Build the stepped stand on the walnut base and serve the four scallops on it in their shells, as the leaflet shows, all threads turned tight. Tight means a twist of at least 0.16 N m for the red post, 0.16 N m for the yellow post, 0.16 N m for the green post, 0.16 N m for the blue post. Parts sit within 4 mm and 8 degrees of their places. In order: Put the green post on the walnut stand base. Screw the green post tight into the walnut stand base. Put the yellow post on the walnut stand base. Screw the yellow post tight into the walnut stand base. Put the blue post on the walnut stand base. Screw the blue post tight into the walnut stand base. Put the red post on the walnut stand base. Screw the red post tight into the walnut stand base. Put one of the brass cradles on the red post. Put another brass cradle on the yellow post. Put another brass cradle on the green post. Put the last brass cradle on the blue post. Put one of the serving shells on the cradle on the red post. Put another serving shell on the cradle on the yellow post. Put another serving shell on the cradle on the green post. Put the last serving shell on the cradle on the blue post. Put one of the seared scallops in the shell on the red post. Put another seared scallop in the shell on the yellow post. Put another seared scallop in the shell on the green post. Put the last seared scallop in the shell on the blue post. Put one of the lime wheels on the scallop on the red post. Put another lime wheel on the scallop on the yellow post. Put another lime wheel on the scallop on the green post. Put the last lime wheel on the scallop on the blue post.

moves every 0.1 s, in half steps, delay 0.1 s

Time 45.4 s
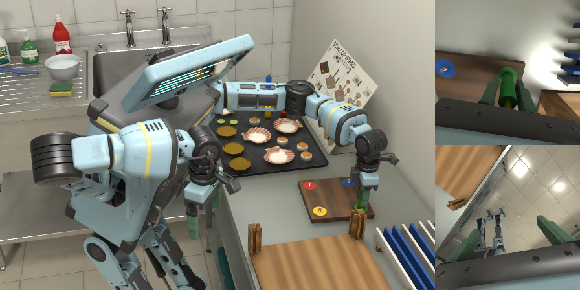C534 R486732511500600499458499409110e413669489 L605789601500600500510500401032e559731663

L500500500500486500500
hold
L500500500500500500481
L500500500500502500500
hold
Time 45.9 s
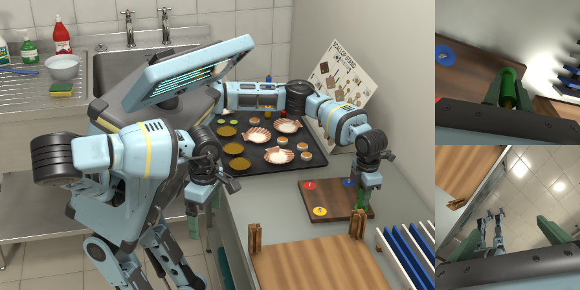C534 R486731511500600499458499409110e413669489 L605789601500600500523500403024e559731663

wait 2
L500500500500504500500
L500500500500508500500
L500500500500510500500
L500500500500508500500
L500500500500508500500
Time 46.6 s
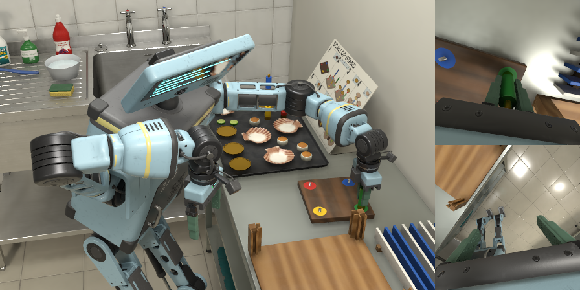C534 R486731511500600499458499409110e413669489 L605789601500600500518500402023e559731662

L500500500498508499500
L500500500498508499500
L500500500500508500500
L500500500500508500500
L500500500500508500500
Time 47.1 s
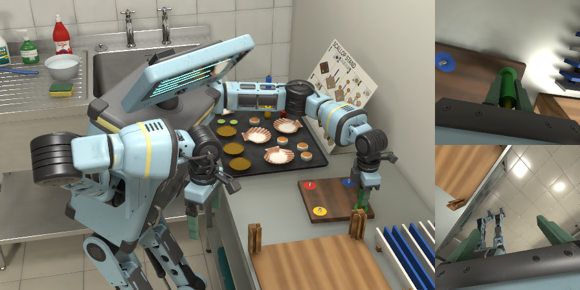C534 R486731511500600499458499409110e413669489 L605789601500600500512500401023e559731662

L500500500500508500500
L500500500500510500500
L500500500500516500500
L500500500500518500500
L500500500500500500500
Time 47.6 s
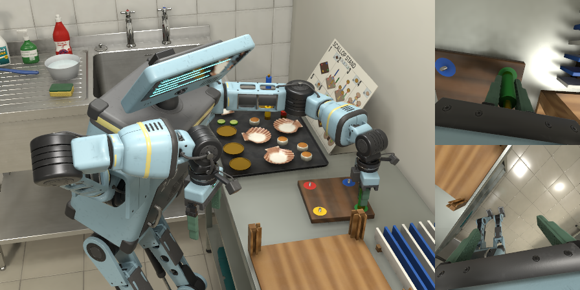C534 R486731511500600499458499409110e413669489 L605789601500600500502500400023e559731662

hold
hold
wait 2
L500500500500498500510
hold
hold
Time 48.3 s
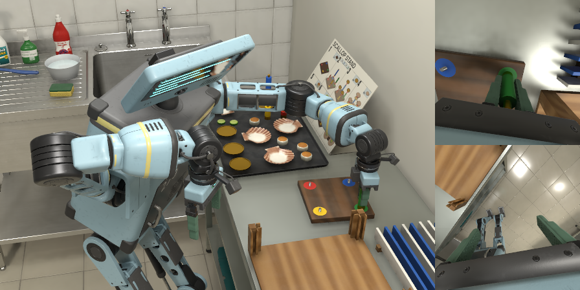C534 R486731511500600499458499409110e413669489 L605789601500600500503500400023e559731662

hold
hold
hold
L500482500
L500462500498500499500
L500446500
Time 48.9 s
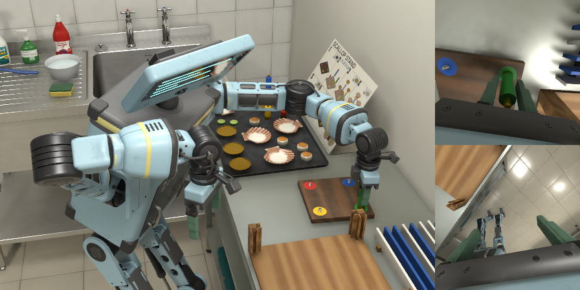C534 R486731511500600499458499409110e413669489 L605787601500600500504500400033e559731662

L499438502
L498428506
L491424519500498500507e497460520
L478446551502492501500
L464474583502484501500
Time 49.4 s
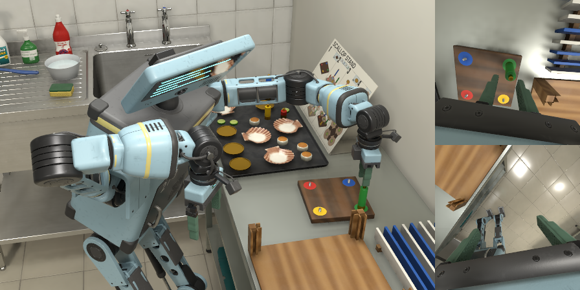C534 R486732511500600499458499409110e413669489 L604769604501600500505500400040e559723665

L457494600499474502500
L457502600499462502500
L457506600499450502500
L455506599500442503500e459500597
L456506601500436503500
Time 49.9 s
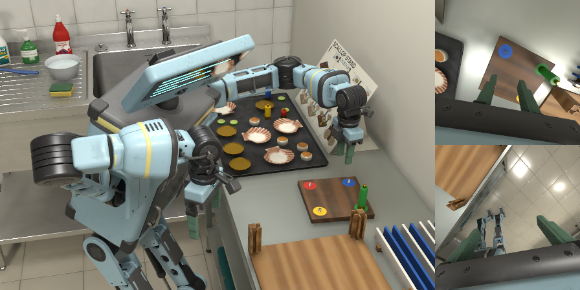C534 R486731511500600499458499409110e413669489 L592768631500600499538499408040e553723692

L457506600500432500500
L457510600502432501500
L458506598500434503500
L458506598499434502500
L457506600499434502500
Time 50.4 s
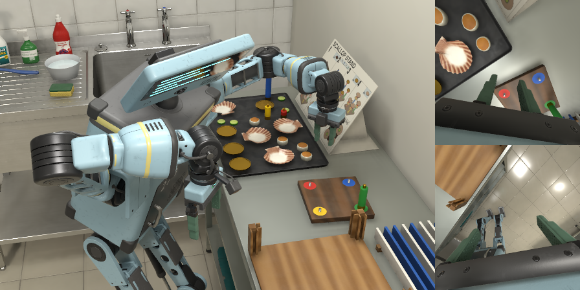C534 R486731511500600499458499409110e413669489 L580769658500600500585500448040e538725717

L457506600502434501500
L458506598502434501500
L458506598499434502500
L457506600499434502500
L456506597502434501500e413516541
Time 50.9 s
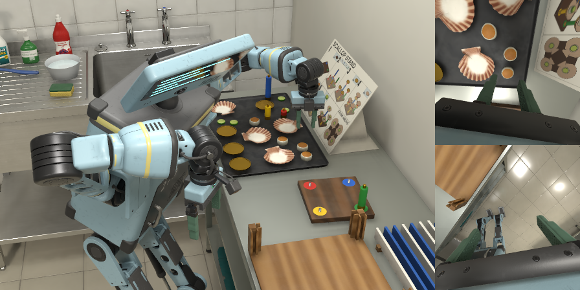C534 R486731511500600499458499409110e413669489 L568771685500600499600500508040e515727735

L458506598502432501500
L458506598500434500500
L457504600500434500500
L458506598499436502500
L459506601500438503500e421512509
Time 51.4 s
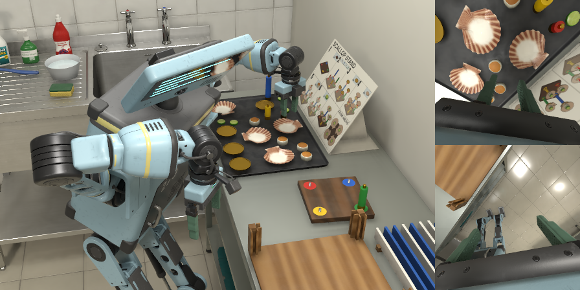C534 R486731511500600499458499409110e413669489 L556772712500600500575500566040e490730744

L458506598502446501500e430514504
L459508597500454500500e433508500
L458512598500466500500e440506498
L460516592502478501500e448506497
L469524569502488501500
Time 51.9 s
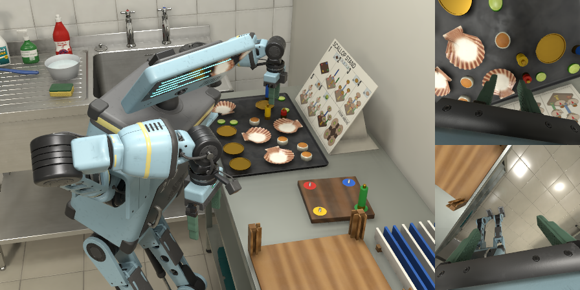C534 R486731511500600499458499409110e413669489 L545775739500600499540500591040e471733745

L481530543
L492520521
hold
L500500500
hold
L500502500500498500500
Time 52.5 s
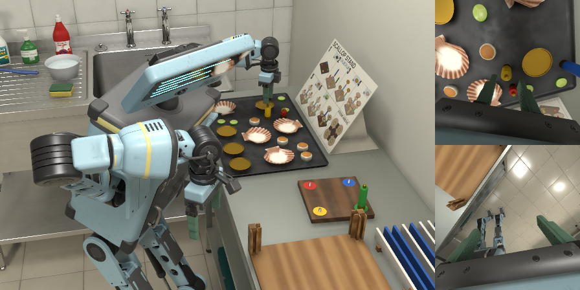C534 R486731511500600499458499409110e413669489 L541779747500600500537500593040e466733744

L501508498500488500500
L501520496501480498500
L501540496501486498500
L501556498500494500500e498514499
L500556500e498516499
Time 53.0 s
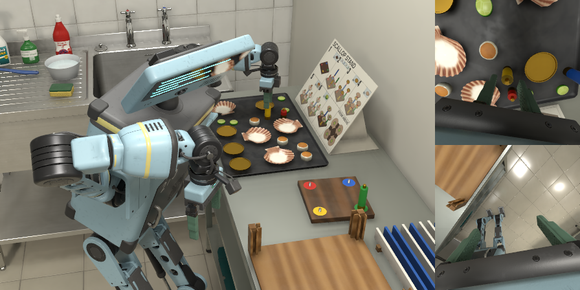C534 R486731511500600499458499409110e413669489 L541784746500600501528499596040e465734744

L500544500
L500524500
hold
hold
L500498500500500500473
L500500500
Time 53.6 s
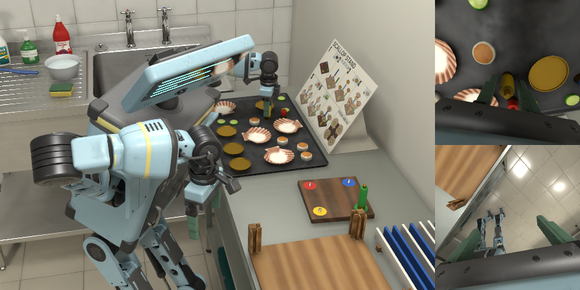C534 R486731511500600499458499409110e413669489 L541794746500600500527500596040e465736744

hold
hold
hold
hold
L501478496
L503458485
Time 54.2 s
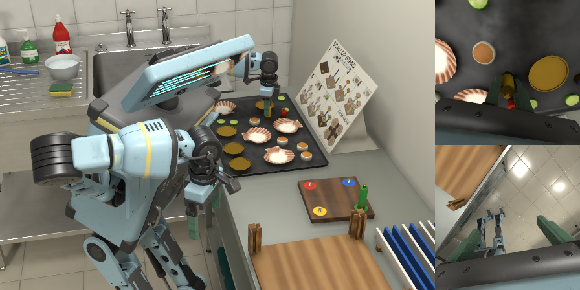C534 R486731511500600499458499409110e413669489 L541794746500600500527500596023e465736744

L509450457500496500500
L515452429500490500500e520498503
L519466410499484502500e532500504
L520482401497480500500e539498504
L520490398497472500500e545498503
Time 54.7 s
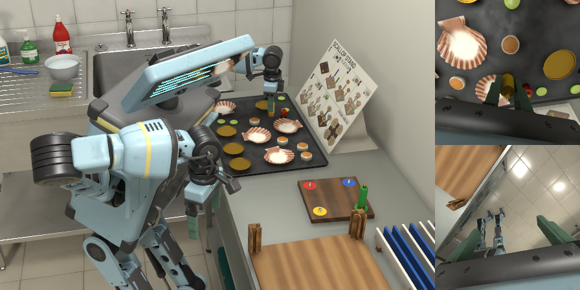C534 R486731511500600499458499409110e413669489 L544782732500600501521499598023e469734744

L520494398500466500500e553498502
L521498397499464502500e566496498
L522496395499464502500e575492495
L520496398500464500500e579490491
L520496398498462499500e582488486
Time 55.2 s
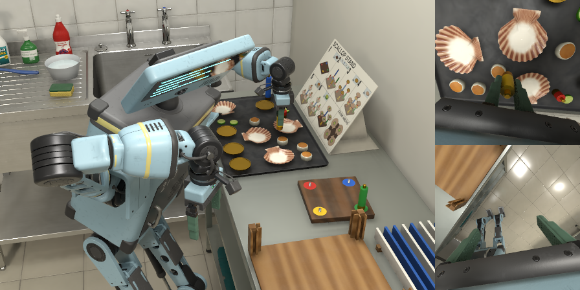C534 R486732511500600499458499409110e413669489 L550781704500600500491500600023e486733744

L520498398497462500500e591490477
L523496398499462502500
L521498397500462500500
L520496398500462500500
L520496398500464500500
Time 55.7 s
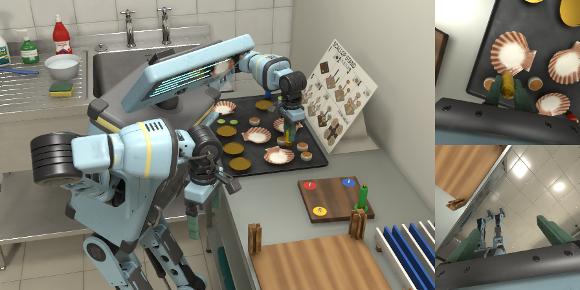C534 R486731511500600499458499409110e413669489 L556780676500600501457500590023e511729737

L521496397498464499500
L521496399498462499500
L521498399500462500500
L521498397500462500500e578482421
L520496398500462500500
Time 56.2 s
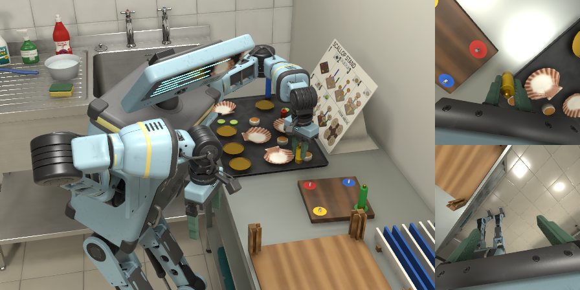C534 R486731511500600499458499409110e413669489 L562779648500600501429500570023e536726720

L521494397498464499500
L521498399498466499500
L521498399500470500500
L520498398500474500500
L520502398498480499500e534494403
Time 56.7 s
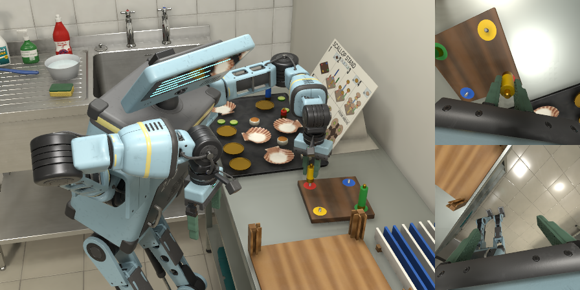C534 R486731511500600499458499409110e413669489 L568779620500600501410499544023e552723695

L520508405498488499500e524494409
L516516430
L510524455498498499500
L504520481
L501506496
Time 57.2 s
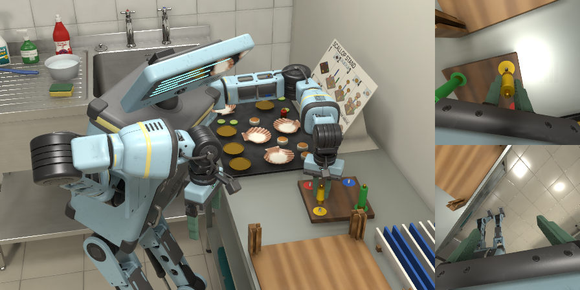C534 R486732511500600499458499409110e413669489 L572782598500600500406500534023e558723673

hold
hold
L500500500
L500504500
L502508501
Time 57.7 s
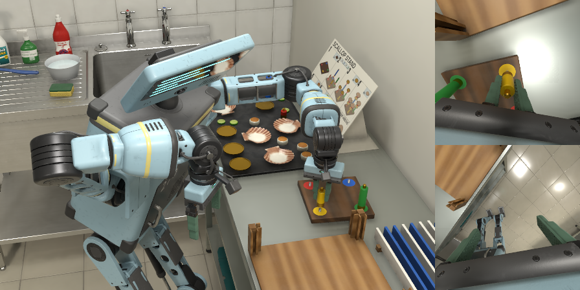C534 R486731511500600499458499409110e413669489 L572783598500600500406500534023e559724673

L502508501
L500508500
L500510500
L500510500
L500510500
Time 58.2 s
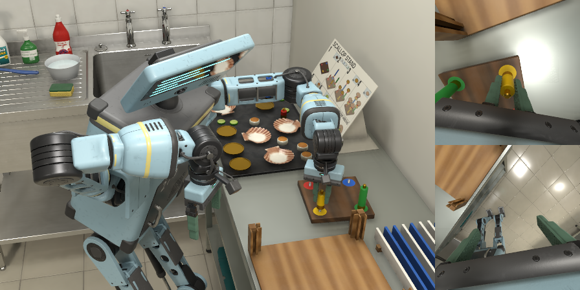C534 R486731511500600499458499409110e413669489 L572786598500600500406500534023e559725673

L500512500
L500512500
L500510500
hold
L500500500
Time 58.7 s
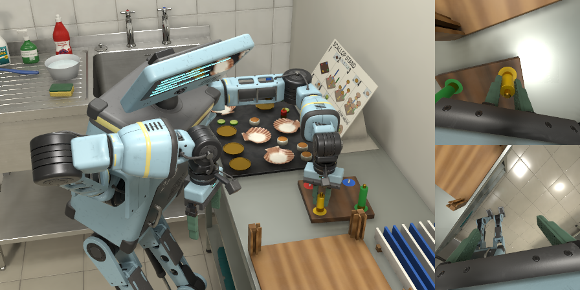C534 R486731511500600499458499409110e413669489 L572788598500600500406500534023e559726673

hold
hold
hold
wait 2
L500500500500544500500
L500502500500588500500
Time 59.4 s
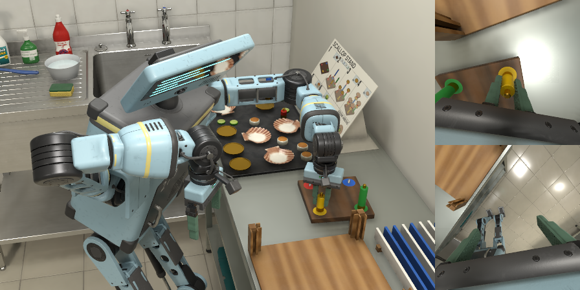C534 R486731511500600499458499409110e413669489 L572788598500600500407500537023e559726673

L500502500501606498500e500500500
L500502500501608498500
L501502498500606500500
L501502498500606500500e500498500
L501502498498606499500
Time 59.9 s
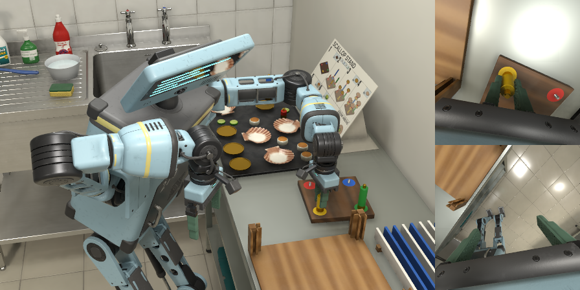C534 R486731511500600499458499409110e413669489 L572788598500600500480500598023e559727673

L501502498498606499500
L501502498498608499500e500500500
L501502498498608499500
L501502498498606499500
L501502498498606499500e500500500
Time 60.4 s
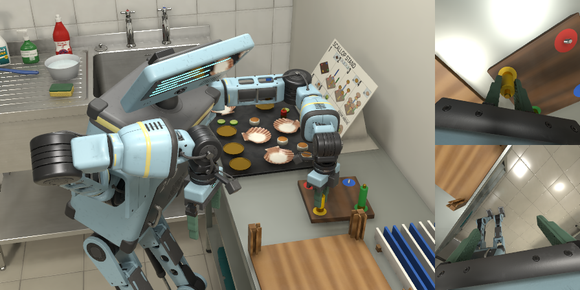C534 R486731511500600499458499409110e413669489 L572788598500600500572500570023e559727673

L501502498498604499500
L501502498500606500500
L500502497500606500500e500500500
L500502497498608499500
L500502497498608499500
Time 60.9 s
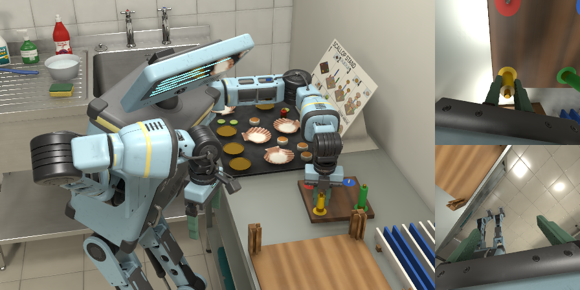C534 R486731511500600499458499409110e413669489 L572788598500600500598500479023e559727673

L500502497498608499500e500500500
L500502497500606500500
L500502497500606500500
L500502497498606499500e500500500
L498502499498606499500
